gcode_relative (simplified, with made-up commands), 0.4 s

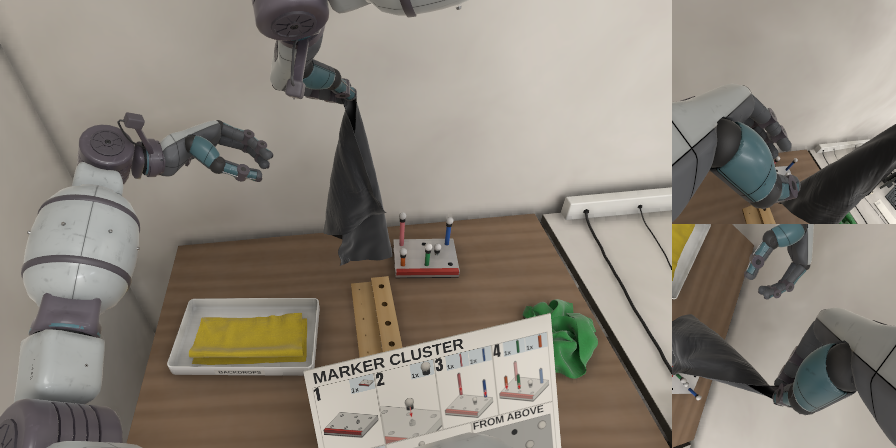R 711 89 582, 27 -71 -65, 73 60 -34, 0, tips 20 47 154, 26 63 155, 6 58 153. L 777 238 438, -37 -82 -44, -91 41 0, 34, tips 22 -30 153, 30 -85 154, 6 -86 155. Base. Camera 28 240 931, 73 -14 -66, -24 -97 -6

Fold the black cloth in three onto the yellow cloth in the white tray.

T2 G91 G1 X7.1 Y11.5 Z0.4 A-1.1 B1.0 C0.0 S34.8
